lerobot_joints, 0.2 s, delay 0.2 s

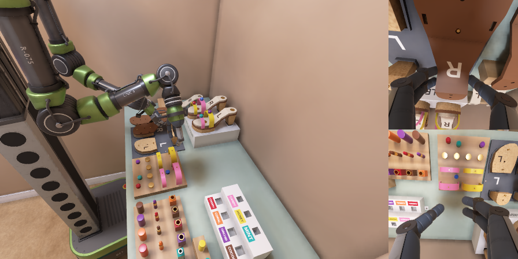R joints 3 -9 117 -41 -103 -101, 393 -307 1046, 0 0 -100, 5 100 0, 32, tips 0 -25 146, 12 24 146, -12 24 146. L joints -44 -5 78 -50 -79 -32, 446 39 878, 52 -11 -84, 19 98 -1, 51, tips 0 34 145, 12 -34 146, -12 -36 147. Torso joints 835. Base. Camera 188 -795 1539, 39 66 -64, 88 -47 5
{"right_j1.pos": 2.9, "right_j2.pos": -9.1, "right_j3.pos": 116.9, "right_j4.pos": -41.3, "right_j5.pos": -103.4, "right_j6.pos": -101.4, "right_grip.pos": 26, "right_thumb_x.pos": 0.0, "right_thumb_y.pos": -25.4, "right_thumb_z.pos": 145.6, "right_index_x.pos": 11.5, "right_index_y.pos": 24.2, "right_index_z.pos": 146.4, "right_middle_x.pos": -11.5, "right_middle_y.pos": 24.1, "right_middle_z.pos": 146.2, "left_j1.pos": -43.8, "left_j2.pos": -4.6, "left_j3.pos": 78.1, "left_j4.pos": -50.4, "left_j5.pos": -79.0, "left_j6.pos": -32.4, "left_grip.pos": 40, "left_thumb_x.pos": 0.0, "left_thumb_y.pos": 33.5, "left_thumb_z.pos": 144.6, "left_index_x.pos": 11.5, "left_index_y.pos": -33.6, "left_index_z.pos": 146.5, "left_middle_x.pos": -11.5, "left_middle_y.pos": -35.7, "left_middle_z.pos": 146.5, "t1.pos": 834.5, "forward.pos": 0.0, "left.pos": 0.0, "turn_left.pos": 0.0}

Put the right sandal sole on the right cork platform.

{"right_j1.pos": 2.9, "right_j2.pos": -9.1, "right_j3.pos": 116.9, "right_j4.pos": -41.3, "right_j5.pos": -103.5, "right_j6.pos": -101.4, "right_grip.pos": 26, "right_thumb_x.pos": 0.0, "right_thumb_y.pos": -25.9, "right_thumb_z.pos": 144.9, "right_index_x.pos": 11.5, "right_index_y.pos": 24.4, "right_index_z.pos": 146.3, "right_middle_x.pos": -11.5, "right_middle_y.pos": 24.7, "right_middle_z.pos": 146.0, "left_j1.pos": -43.7, "left_j2.pos": -4.5, "left_j3.pos": 77.7, "left_j4.pos": -50.3, "left_j5.pos": -78.8, "left_j6.pos": -32.3, "left_grip.pos": 46, "left_thumb_x.pos": 0.0, "left_thumb_y.pos": 37.7, "left_thumb_z.pos": 145.0, "left_index_x.pos": 11.5, "left_index_y.pos": -38.0, "left_index_z.pos": 146.6, "left_middle_x.pos": -11.5, "left_middle_y.pos": -40.2, "left_middle_z.pos": 146.6, "t1.pos": 834.5, "forward.pos": 0.0, "left.pos": 0.0, "turn_left.pos": 0.0}
